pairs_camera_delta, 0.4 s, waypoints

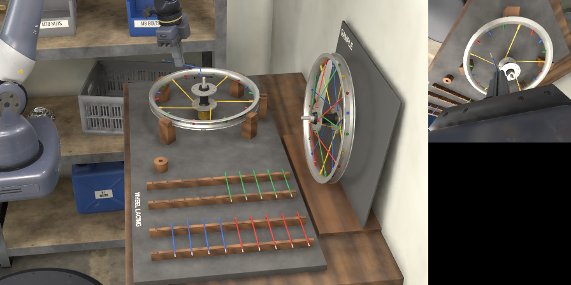R -96 -225 1818, 16 82 55, 37 -57 74, 1. Base. Camera 1036, 0 -83 -56

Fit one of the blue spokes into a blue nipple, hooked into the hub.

position x=+4 y=+31 z=+89 rotation rx=-3.7 ry=-14.4 rz=-10.7 grip=-1 | base forward=+0 left=+0 turn_left=+0.0
